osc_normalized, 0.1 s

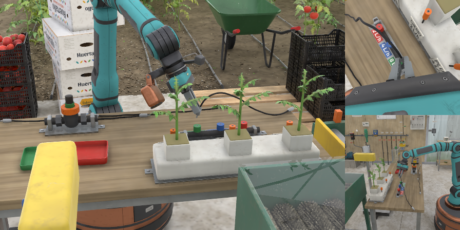R 672 436 109, 14 47 -87, 99 -10 10, 11. Camera 1975 480 705, -90 -8 -43, -9 100 -1

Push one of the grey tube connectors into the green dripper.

[0.001, -0.003, -0.003, 0.094, 0.024, 0.000, 1.00]
